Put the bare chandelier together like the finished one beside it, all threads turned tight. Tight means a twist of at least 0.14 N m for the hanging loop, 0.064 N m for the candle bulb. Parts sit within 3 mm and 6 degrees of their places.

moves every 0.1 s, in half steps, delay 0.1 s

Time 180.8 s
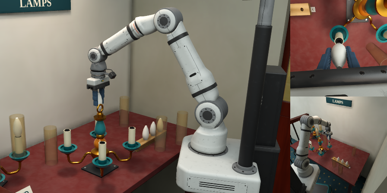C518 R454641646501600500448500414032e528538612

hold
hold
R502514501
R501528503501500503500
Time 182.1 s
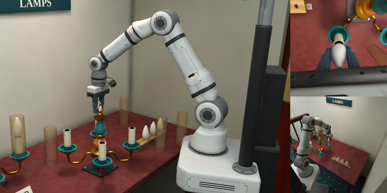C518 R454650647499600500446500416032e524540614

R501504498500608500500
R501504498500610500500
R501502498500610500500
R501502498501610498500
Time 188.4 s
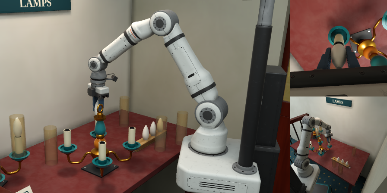C518 R453651647500600500549500413032e524541614

R500500500500612500500
R500500500500614500500
R500500500500614500500
R500500500500612500500
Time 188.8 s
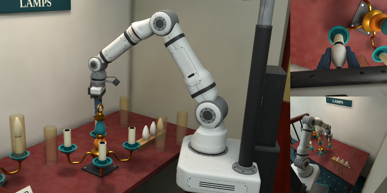C518 R454651647500600500478500403032e524541614

R500500500500612500500
R500500500500612500500
R500500500500612500500
R500500500500612500500
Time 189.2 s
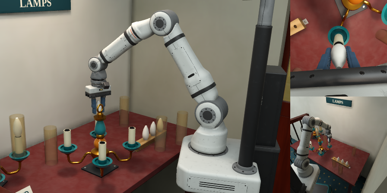C518 R454651646500600500413500451032e524541614

R500500500500612500500
R500500500500612500500
R500500500500612500500
R500500500500614500500
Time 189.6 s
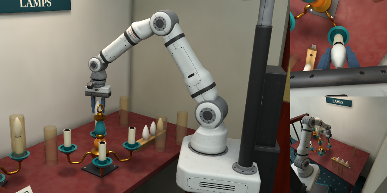C518 R454651646500600500408500540032e524541614

R500500500500614500500
R500500500500612500500
R500500500500612500500
R500500500500612500500
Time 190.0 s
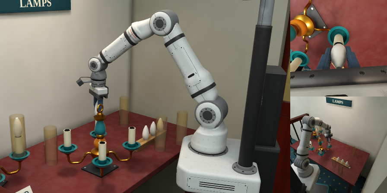C518 R454651646500600500459500591032e524541614

R500500500500604500500
R500500500500566500500
R500500500500526500500
hold
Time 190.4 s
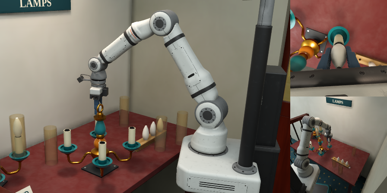C518 R453651646500600500518500598032e524541614

hold
R500500500500496500512
R500500500500488500500
R500500500500452500500
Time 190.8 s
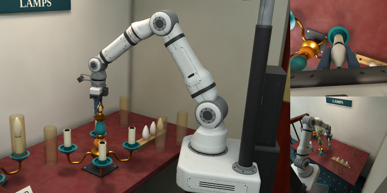C518 R453651646500600500517500599032e524541614

R500500500500412500500
R500500500500392500500
R502500501500388500500
R502498501500388500500
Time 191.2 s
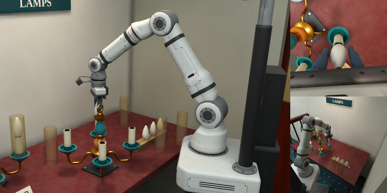C518 R453651646500600500446500584044e524541614

R500498500500388500500
R500500500500388500500
R500500500500390500500
R500500500500390500500
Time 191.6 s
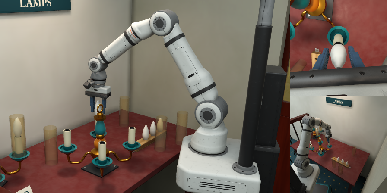C518 R453651647500600500402499517044e524541614

R500500500500388500500
R500500500501388498500
R500498500501388498500
R500498500500388500500
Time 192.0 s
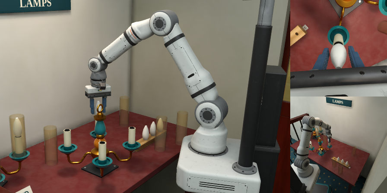C518 R453651647500600501415500448044e524541614

R502500501498390499500
R502500501500390500500
R500500500500388500500
R500498500500388500500
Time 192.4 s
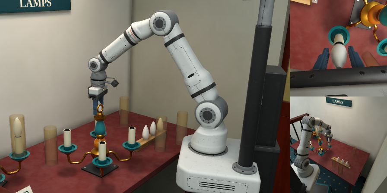C518 R454651647500600500490500400044e524541614

R500500500500388500500
R500500500500388500500
R500500500500388500500
R500500500500390500500
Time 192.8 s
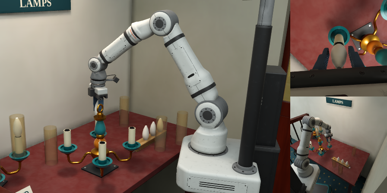C518 R453651647500600500567500426044e524541614

R500500500500390500500
R501500498500388500500
R501498498500388500500
R500498500500388500500
